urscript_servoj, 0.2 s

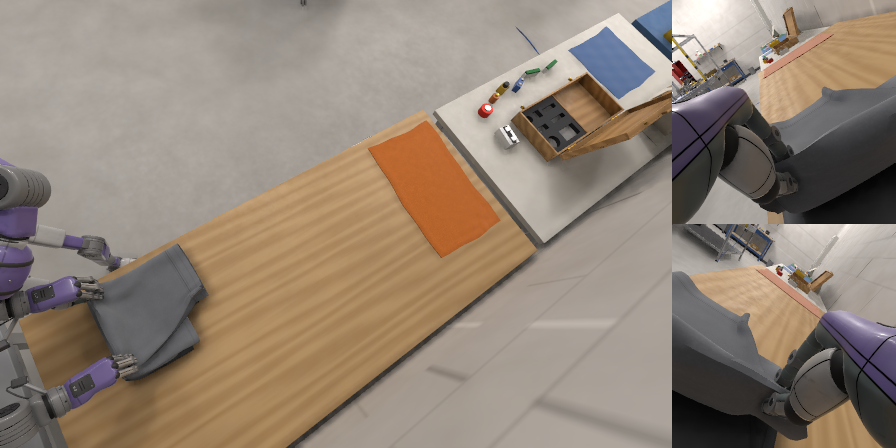R joints 43 57 -20 96 87 -44 -32, 550 -285 931, 27 21 -94, 75 57 34, 3, tips 19 30 125, 21 49 125, 4 48 126, -13 47 121. L joints 107 -18 -111 90 46 -115 143, 430 -128 931, 33 11 -94, -78 -52 -34, 3, tips 11 -31 125, 22 -48 125, 7 -51 127, -13 -50 123. Torso joints 454. Base. Camera 976 -182 1868, 10 32 -94, 99 5 12
servoj([0.7567, 1.0029, -0.3472, 1.6714, 1.5134, -0.7673, -0.5614]) # right
rq_move(246) # right
set_thumb([0.019, 0.030, 0.125]) # right
set_index([0.021, 0.049, 0.125]) # right
set_middle([0.004, 0.048, 0.126]) # right
set_ring([-0.013, 0.047, 0.121]) # right
servoj([1.8609, -0.3090, -1.9436, 1.5748, 0.8047, -2.0051, 2.4937]) # left
rq_move(247) # left
set_thumb([0.011, -0.031, 0.125]) # left
set_index([0.022, -0.048, 0.125]) # left
set_middle([0.007, -0.051, 0.127]) # left
set_ring([-0.013, -0.050, 0.123]) # left
set_torso([0.454])
set_base([0.000, 0.000, 0.0000])

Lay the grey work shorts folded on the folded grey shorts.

servoj([0.7039, 1.0077, -0.3298, 1.6639, 1.5436, -0.7407, -0.6133]) # right
rq_move(255) # right
set_thumb([0.019, 0.068, 0.109]) # right
set_index([0.019, 0.029, 0.116]) # right
set_middle([0.005, 0.037, 0.120]) # right
set_ring([-0.013, 0.048, 0.122]) # right
servoj([1.8183, -0.3308, -1.9652, 1.5562, 0.7707, -2.0013, 2.5067]) # left
rq_move(255) # left
set_thumb([0.019, -0.068, 0.108]) # left
set_index([0.018, -0.029, 0.115]) # left
set_middle([0.005, -0.037, 0.119]) # left
set_ring([-0.012, -0.047, 0.122]) # left
set_base([0.000, 0.000, 0.0001])
